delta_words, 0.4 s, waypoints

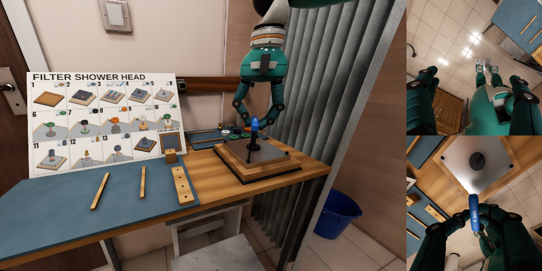R 120 96 327, -2 100 -1, 96 1 -29, 10, tips 0 -13 145, 12 14 146, -12 14 146. L -298 -137 -91, 0 100 0, 62 0 78, 126, tips 0 75 145, 12 -74 147, -12 -74 147. Base. Head -52 22. Camera 252, 0 37 93, 100 0 0

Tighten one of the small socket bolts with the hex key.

R left 1 down 2 away 1 tipnear 1 cw 30 close 10t500519491i500484493m500483493 L right 0 B500500500
